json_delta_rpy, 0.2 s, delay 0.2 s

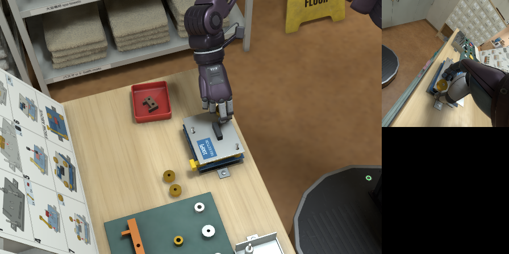R 465 -164 912, 0 0 -100, 11 99 0, 39, tips 13 14 105, 20 65 106, 5 65 105, -9 34 56, -18 33 50. Base. Camera 766 552 1923, -18 -56 -81, -94 34 -3

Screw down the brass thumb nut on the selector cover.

{"arm": {"grip": 0.35, "thumb": {"thumb_x": 0.1, "thumb_y": 2.5, "thumb_z": 0.0}, "index": {"index_x": 0.0, "index_y": -3.5, "index_z": 0.0}, "middle": {"middle_x": 0.0, "middle_y": -2.5, "middle_z": 0.0}}}
